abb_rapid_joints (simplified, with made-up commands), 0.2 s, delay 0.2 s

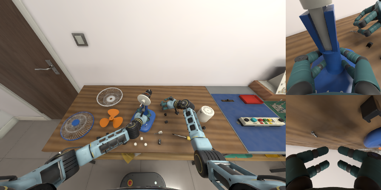R joints 20 6 1 70 -134 54 34, 627 -170 57, 61 50 -62, -64 77 0, 18, tips 19 -17 109, 19 17 109, -19 17 109, -19 -17 109. L joints 22 20 -65 92 -27 -42 147, 528 -16 69, 83 -32 -46, -43 -89 -14, 28, tips 19 19 130, 19 -25 130, -19 -23 130, -19 27 131. Torso joints 781. Base. Head 0 47. Camera 133 0 681, 68 0 -73, 0 -100 0
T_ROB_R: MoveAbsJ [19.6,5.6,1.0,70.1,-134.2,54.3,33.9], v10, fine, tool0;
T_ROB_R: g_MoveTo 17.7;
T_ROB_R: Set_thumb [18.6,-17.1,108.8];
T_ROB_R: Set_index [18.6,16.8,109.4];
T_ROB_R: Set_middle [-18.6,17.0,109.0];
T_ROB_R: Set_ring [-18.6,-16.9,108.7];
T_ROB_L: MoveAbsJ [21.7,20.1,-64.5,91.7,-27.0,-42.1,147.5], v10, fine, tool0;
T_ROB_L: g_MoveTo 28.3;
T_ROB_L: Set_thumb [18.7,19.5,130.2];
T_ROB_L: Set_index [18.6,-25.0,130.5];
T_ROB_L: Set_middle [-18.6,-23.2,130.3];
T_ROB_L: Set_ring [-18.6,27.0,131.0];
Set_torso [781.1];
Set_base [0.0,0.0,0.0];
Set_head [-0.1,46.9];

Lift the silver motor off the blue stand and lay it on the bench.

T_ROB_R: MoveAbsJ [19.9,5.6,1.0,69.9,-134.3,54.4,34.0], v10, fine, tool0;
T_ROB_R: g_MoveTo 61.0;
T_ROB_R: Set_thumb [18.6,-44.5,129.6];
T_ROB_R: Set_index [18.6,46.1,130.1];
T_ROB_R: Set_middle [-18.6,45.8,130.3];
T_ROB_R: Set_ring [-18.6,-45.7,130.3];
T_ROB_L: MoveAbsJ [20.9,19.9,-64.4,91.0,-29.9,-41.5,148.7], v20, fine, tool0;
T_ROB_L: g_MoveTo 13.8;
T_ROB_L: Set_thumb [18.3,-15.4,109.3];
T_ROB_L: Set_index [20.6,26.9,84.5];
T_ROB_L: Set_middle [-16.6,28.8,91.3];
T_ROB_L: Set_ring [-15.6,-28.0,95.0];
Set_base [0.0,-0.1,0.0];
